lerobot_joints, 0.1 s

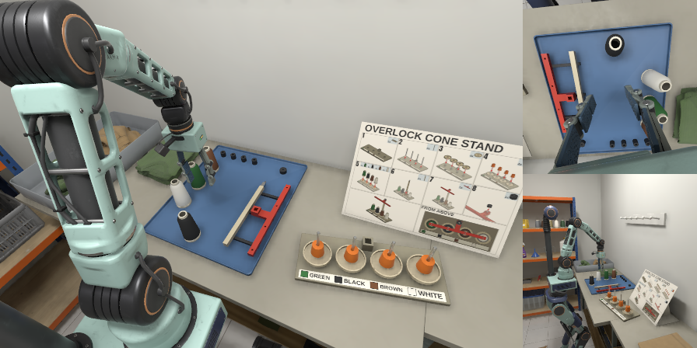R joints -7 14 9 117 -3 50 16, 420 101 186, 0 -1 -100, -3 100 -1, 60. Torso joints 352. Base. Camera -94 -318 757, 67 29 -68, 29 -95 -11
{"j1.pos": -7.1, "j2.pos": 13.6, "j3.pos": 8.6, "j4.pos": 117.3, "j5.pos": -3.0, "j6.pos": 49.6, "j7.pos": 15.7, "grip.pos": 44, "t1.pos": 351.9, "forward.pos": 0.0, "left.pos": 0.0, "turn_left.pos": 0.0}

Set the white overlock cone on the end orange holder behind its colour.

{"j1.pos": -11.5, "j2.pos": 17.3, "j3.pos": 10.7, "j4.pos": 113.1, "j5.pos": -4.0, "j6.pos": 49.6, "j7.pos": 19.3, "grip.pos": 44, "t1.pos": 351.9, "forward.pos": 0.1, "left.pos": 0.0, "turn_left.pos": 0.0}
